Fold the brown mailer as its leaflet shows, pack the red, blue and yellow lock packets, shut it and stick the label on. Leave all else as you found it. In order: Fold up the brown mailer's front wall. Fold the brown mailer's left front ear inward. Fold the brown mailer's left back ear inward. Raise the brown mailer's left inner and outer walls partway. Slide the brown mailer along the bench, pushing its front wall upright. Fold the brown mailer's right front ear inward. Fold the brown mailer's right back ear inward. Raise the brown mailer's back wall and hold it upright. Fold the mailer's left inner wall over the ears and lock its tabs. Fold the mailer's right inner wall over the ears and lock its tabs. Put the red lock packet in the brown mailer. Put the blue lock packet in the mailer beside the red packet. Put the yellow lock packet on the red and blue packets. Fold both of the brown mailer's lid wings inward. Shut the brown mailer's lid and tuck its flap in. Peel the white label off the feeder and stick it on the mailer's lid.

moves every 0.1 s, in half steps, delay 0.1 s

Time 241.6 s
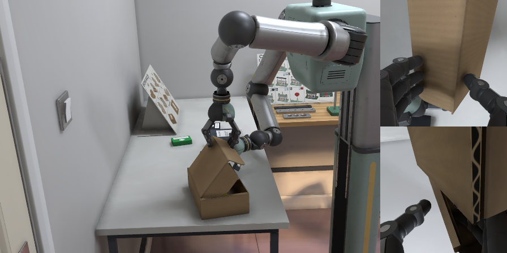C521 R503673631415499447553493415035t500471645i523523647m500524647r477525646e562643735 L515656620496600498401495484056t500538645i523464647m500464646r477464647e527549556

Rt500488500i500512500m500512500r500512500
Rt500487500i500512500m500512500r500512500
Rt500487500i500512500m500512500r500512500 Li500501500m500501500
Rt500487500i500512500m500512500r500512500
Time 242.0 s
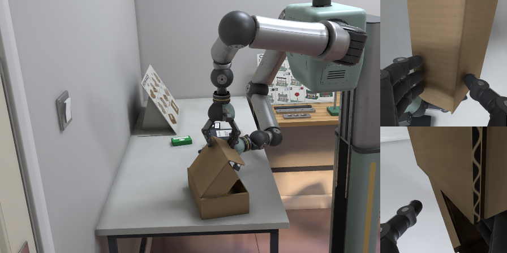C521 R503673631415499447553493415062t500458645i523538647m500538647r477539647e562643735 L515656620496600499401495484056t500538645i523463647m500464647r477464647e527549556

Rt500487500i500512500m500512500r500512500 Li500501499
Rt500488500i500512500m500512500r500512500
Rt500487500i500512500m500512500r500512500 Li500501499
Rt500488500i500512500m500512500r500512500 Lm500502499
